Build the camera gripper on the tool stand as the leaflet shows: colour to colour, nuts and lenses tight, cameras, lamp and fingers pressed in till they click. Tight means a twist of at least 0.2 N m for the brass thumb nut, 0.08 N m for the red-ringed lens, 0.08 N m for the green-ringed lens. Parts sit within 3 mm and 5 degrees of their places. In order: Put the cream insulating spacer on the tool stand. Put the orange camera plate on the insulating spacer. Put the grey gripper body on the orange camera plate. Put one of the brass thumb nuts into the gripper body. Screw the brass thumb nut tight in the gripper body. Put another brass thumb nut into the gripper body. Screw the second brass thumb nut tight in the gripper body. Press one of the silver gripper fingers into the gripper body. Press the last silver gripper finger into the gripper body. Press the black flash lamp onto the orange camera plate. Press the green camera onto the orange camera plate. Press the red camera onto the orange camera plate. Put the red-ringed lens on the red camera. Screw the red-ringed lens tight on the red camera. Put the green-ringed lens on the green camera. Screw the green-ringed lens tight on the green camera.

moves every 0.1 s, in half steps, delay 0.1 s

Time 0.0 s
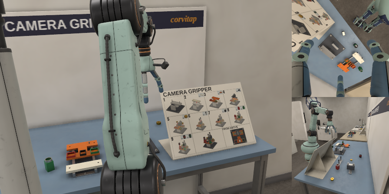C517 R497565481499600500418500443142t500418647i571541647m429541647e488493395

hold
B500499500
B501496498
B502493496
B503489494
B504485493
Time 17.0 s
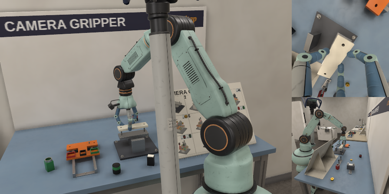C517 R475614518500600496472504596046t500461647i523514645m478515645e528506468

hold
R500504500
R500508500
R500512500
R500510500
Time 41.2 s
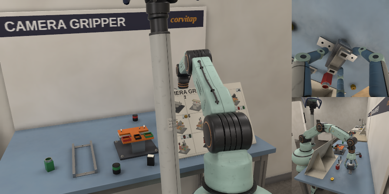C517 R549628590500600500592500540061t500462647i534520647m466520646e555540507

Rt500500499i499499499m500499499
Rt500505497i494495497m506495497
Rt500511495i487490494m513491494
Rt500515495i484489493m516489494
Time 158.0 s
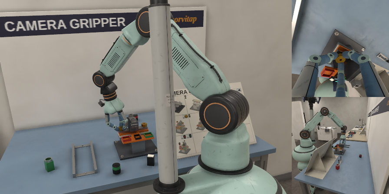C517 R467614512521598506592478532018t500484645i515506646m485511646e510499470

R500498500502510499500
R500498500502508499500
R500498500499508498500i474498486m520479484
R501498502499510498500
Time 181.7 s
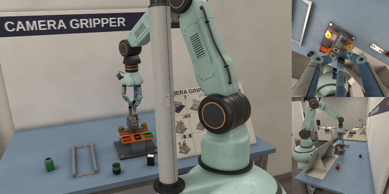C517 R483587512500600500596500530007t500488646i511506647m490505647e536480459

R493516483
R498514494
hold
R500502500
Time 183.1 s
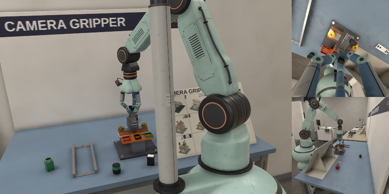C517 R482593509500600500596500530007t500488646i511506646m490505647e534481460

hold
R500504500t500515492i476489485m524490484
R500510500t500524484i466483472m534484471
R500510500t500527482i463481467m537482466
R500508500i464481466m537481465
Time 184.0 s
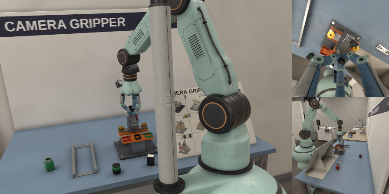C517 R482595509500600501596500530005t500491645i510506645m491505646e533482461

R500518500t500526482i466480469m535480467
R502518499
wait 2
R502512499
R502506499
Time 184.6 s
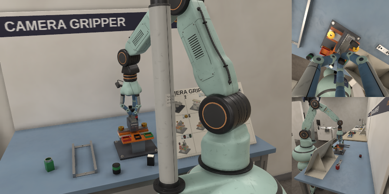C517 R482595509500600501596500530004t500490645i510505645m491504645e533482461

R500500500
R502496499
R502496499
hold
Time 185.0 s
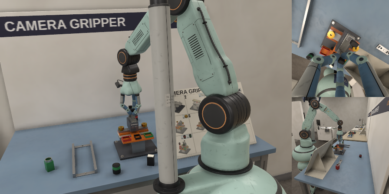C517 R482595509500600500596500529005t500490645i510505646m491504646e533482461

hold
Rt500514492i480489487m520489487
Rt500501500i499500500m501500500
Rt500498500i502501500m498501500
R500498500t500496499i503502499m497502499
Rt500490499i508505499m490506499
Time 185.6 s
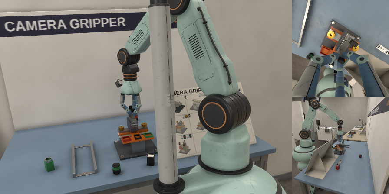C517 R482595510500600500596500530011t500487646i513506646m488506646e534482461

Rt500476500i519512499m479513499
Rt500481501i516510500m482511500
Ri511507501m489507501
Rt500498501
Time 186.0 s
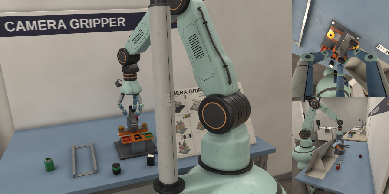C517 R482594510500600500596500530051t500466646i529516646m471516646e534482461

Ri501501501
hold
R500498500
R500494500
R500488500
R501478498
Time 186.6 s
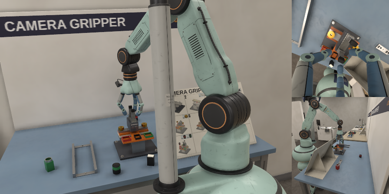C517 R482594510500600500596500530052t500466647i530517647m470517647e534481460

R503462495500502500500
R511464478500508500500
R522484453500514500500
R532518433499520498500
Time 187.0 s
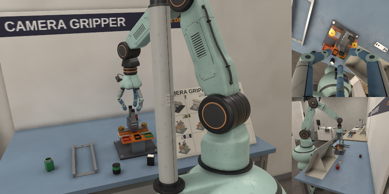C517 R484587506500600501597500526052t500466647i530517647m470517647e539478454

R535550429498522501500
R535568429498522501500
R533574431500520500500
R532574433500520500500
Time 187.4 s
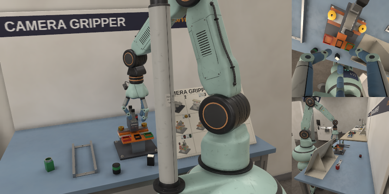C517 R492598491500600500600500510052t500466647i530517647m470517647e541476451

R529570438498520501500
R527564445498516501500
R524556452500514500500
R519546462500512500500
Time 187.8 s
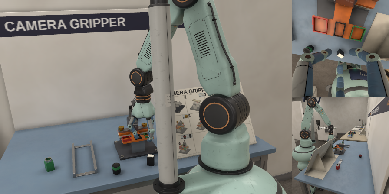C517 R498613478500600500600500496052t500466647i530517647m470517647e537478452

R513538472498508501500
R507532481498504501500
R504522493500502500500
R501512498
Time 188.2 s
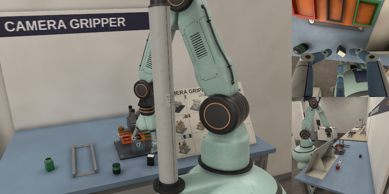C517 R501621472500600500600500491052t500466647i530517647m470517647e532480455

hold
hold
hold
R502506499500506500500t500506500i496498500m505498500
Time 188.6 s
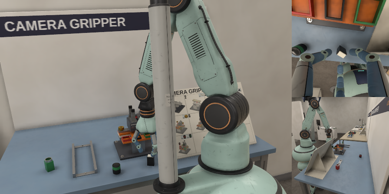C517 R501622472500600500600500490052t500466647i530517647m470517647e532480455

R503514497500510500500
R503524497500510500500t500506500i496498500m505498500
R503530497500508500500t500506500i496497500m504497500
R502528499t500506500i496497500m504497500
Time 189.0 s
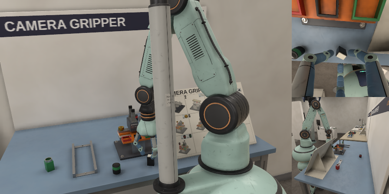C517 R501627472500600499599500483040t500474647i526515647m475515647e528483458

R500524500t500506500i496497500m504497500
R500516500t500506500i495498500m505497500
R500508500t500506500i495498500m505497500
R500504500t500506500i495498500m505497500
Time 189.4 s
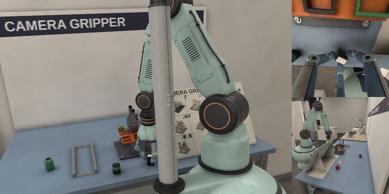C517 R501631472500600500599500483027t500481647i520512647m480511647e525485461

Rt500506500i495497500m505497500
Rt500506500i496497500m505497500
Rt500501500i495497500m505497500
Rt500505497i494496497m506497497
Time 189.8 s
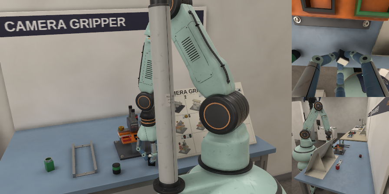C517 R501631472500600500599500483019t500486648i517510648m484509648e525485461

Rt500512493i485491491m515492491
Rt500519489i477487485m523487484
Rt500519489i476487484m524487484
Rm523487485
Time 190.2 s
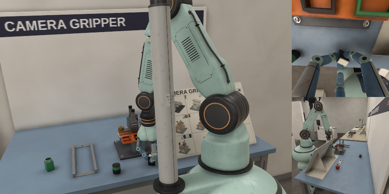C517 R501631472500600500599500483015t500488646i516509646m486508646e524485461

hold
hold
Rt500517491
R500496500
R500492500
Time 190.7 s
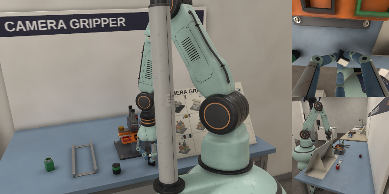C517 R501631472500600500599500483015t500488646i516509646m486508646e525485461

R500486500
R500480500
R500476500
R500476500
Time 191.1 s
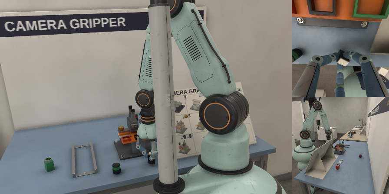C517 R501627472500600500599500483015t500488646i516509646m486508646e528483458

R500480500
R500486500
hold
R500498500
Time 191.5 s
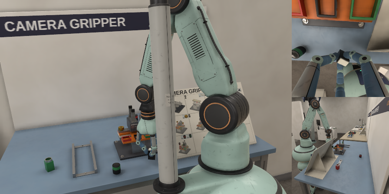C517 R501623472500600500599500483015t500488646i516509646m486508646e531481456

hold
hold
R499494502500494500500
R495484505500484500500
R492474515500464500500
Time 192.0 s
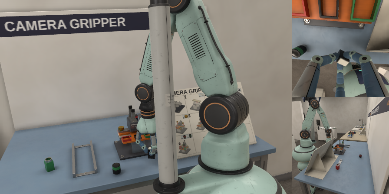C517 R501622472500600500599500489015t500488646i516509646m486508646e532480455

R487464522501442502500
R486460525500430500500
R485458527500426500500m523488485
R483462529500424500500
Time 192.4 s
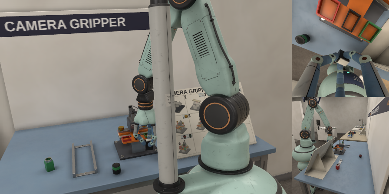C517 R498613477500600500593500537015t500488646i516509646m486508646e537478452

R483466529500424500500
R483470528500422500500
R483472528500422500500
R483480529502424499500
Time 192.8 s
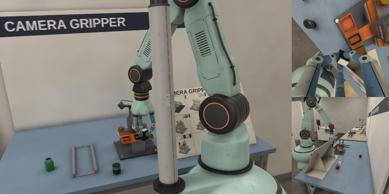C517 R494606483500600500557500582015t500488646i516509646m486508646e539477451

R483488529502424501500
R483496529500424500500
R483500529500424500500
R483508528500426500500
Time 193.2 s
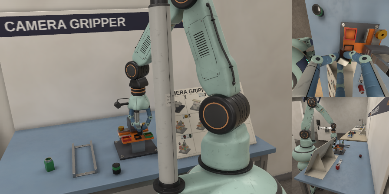C517 R490605490499600500503500600015t500488646i516509646m486508646e537478454

R485512523502436499500
R492514515502460499500
R495512505501484502500t500516491i476489485m524488484
R498508501500496500500
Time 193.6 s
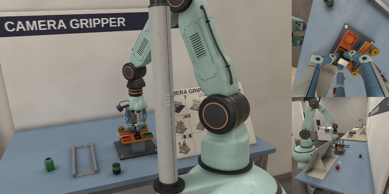C517 R488608493499600500471499596015t500488646i516509646m486508646e534480457

hold
R500500500
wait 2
R502504499
R502508499
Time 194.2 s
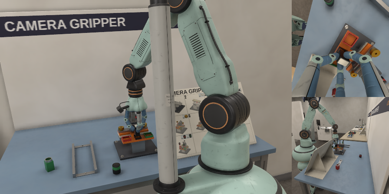C517 R488608493499600501471499596015t500488646i515509646m486508646e534480458

R502510499
R500510500
R500510500
R500506500502500499500
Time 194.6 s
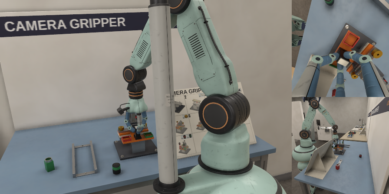C517 R488610493499600501471499596015t500488646i515509646m486508646e532481459

hold
hold
hold
hold
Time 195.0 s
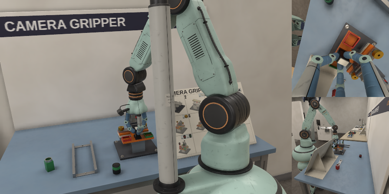C517 R488611493499600501471499596015t500488646i515509646m486508646e532481459

hold
R500502500498500501500t500519489i472486481m528487480
R500504500496498501500t500526483i466482472m535482471
R500506500i465481471m536482470
R500508500i464481470m536482469
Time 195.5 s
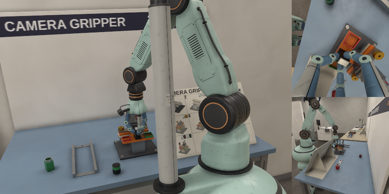C517 R488612493499600500470500595014t500489645i515509646m486508646e532482459

R500508500
R500512500
R500514500m535482470
R500516500
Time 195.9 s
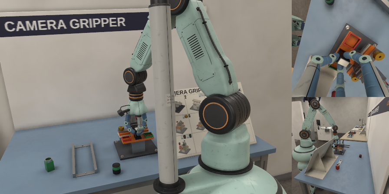C517 R488612493499600500470500595013t500489645i515509645m486508645e532482460

R500518500
R500520500t500527481i466480472m534481471
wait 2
R500512500
R500506500
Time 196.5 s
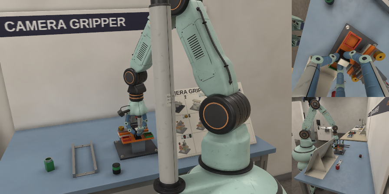C517 R488612493499600500470499595013t500489645i515509645m486508645e532482460

R500500500
R500496500
R500496500
hold
hold
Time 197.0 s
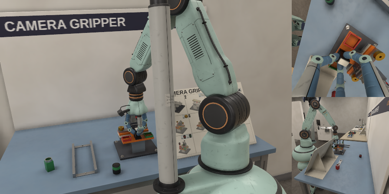C517 R488612493499600500470500595014t500489645i515509645m486508645e532482459

Rt500514492i481489488m519489488
Rt500501500i499500500m501500500
Rt500498500i502501500m498501500
Rt500496500i503502500m497502500
Rt500487500i508505500m492505500
Rt500474500i520512500m480512500
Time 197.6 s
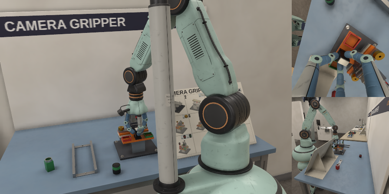C517 R488612493499600500470500595024t500483646i519511646m482510646e532482459

Rt500478501i516509501m484510501
Ri509505500m490506500
Rm497502500
hold
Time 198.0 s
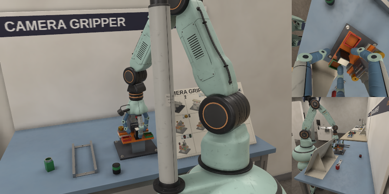C517 R488612493499600500470500595061t500461647i533519646m467519646e532482459

hold
R500498500
R500494500
R500490500
R498480501
R494466500500498500500
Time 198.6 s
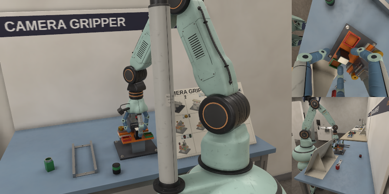C517 R488609493499600500470500595061t500461647i533519646m467519646e533481458

R478458494500494500500
R455456485500490500500
R431468481500486500500
R411482476500482500500
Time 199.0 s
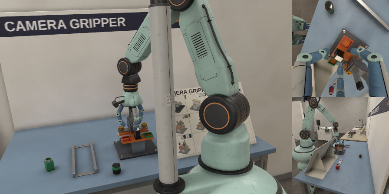C517 R479600491499600500463499593061t500461647i533519646m467519646e533480454

R404498474498482501500
R401512473498482501500
R404522474500480500500
R402526475500480500500
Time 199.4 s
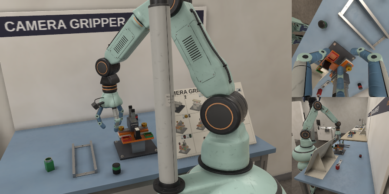C517 R458602485500600500450500587061t500461647i533519646m467519646e520486456

R402526475501480502500
R402526475501480502500
R404526474501480502500
R404526474498480501500
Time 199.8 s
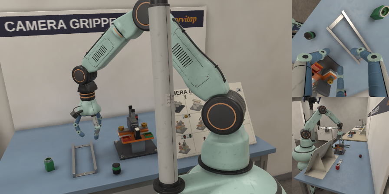C517 R436607479500600500437500578061t500461647i533519646m467519646e504496456

R406526474498482501500
R404528474501482502500
R406526476501480502500
R411524476501482502500
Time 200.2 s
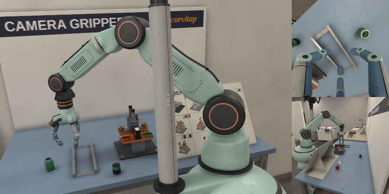C517 R416613473501600499427501568061t500461647i533519646m467519646e490510455

R422522480501484502500
R433522481501486502500
R446520486501490502500
R458520491501492502500
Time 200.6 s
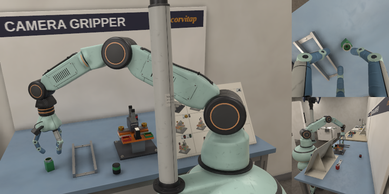C517 R401618469501600499420501560061t500461647i533519646m467519646e480524452

R474518495
R489516497499498502500
R498510501
R501504502500500500500
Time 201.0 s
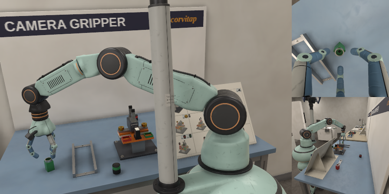C517 R397621468500600499419500558061t500461647i533519646m467519646e477529452

hold
hold
hold
R501504498500512500500t500505500i496498500m504498500
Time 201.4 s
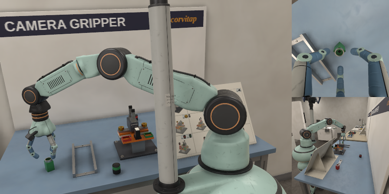C517 R397621468500600499419501558061t500461647i533519646m467519646e477529452

R503508495500526500500
R502512493500532500500t500505500i496498500m504498500
R502512493501532502500t500505500i496498500m504498500
R501520498501520502500t500505500i496498500m504498500
